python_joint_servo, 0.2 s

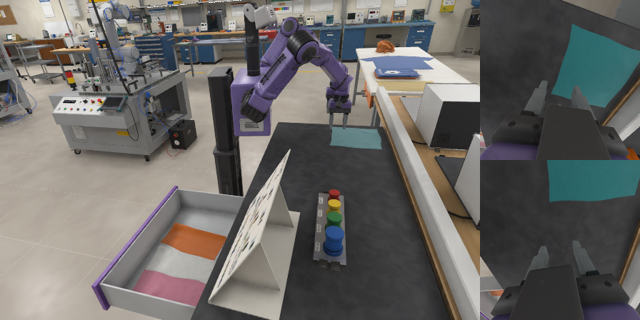R joints 146 7 37 107 -15 -62 -19, 443 -60 949, -1 -1 -100, 100 -8 -1, 50. L joints 152 11 24 111 -11 -59 137, 459 142 950, 0 0 -100, 100 -7 0, 50. Torso joints 698. Base. Camera 173 -1338 1502, -14 86 -50, 99 12 -7
right.servo_j([2.551, 0.122, 0.647, 1.865, -0.254, -1.088, -0.334])
right.gripper.move(0.050)
left.servo_j([2.652, 0.191, 0.423, 1.931, -0.190, -1.022, 2.385])
left.gripper.move(0.050)
torso.move(0.698)
base.move(0.000, 0.000, 0.000)

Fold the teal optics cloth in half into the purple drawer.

right.servo_j([2.395, 0.008, 0.641, 1.632, -0.230, -1.105, -0.317])
left.servo_j([2.477, 0.227, 0.389, 1.725, -0.237, -1.066, 2.260])
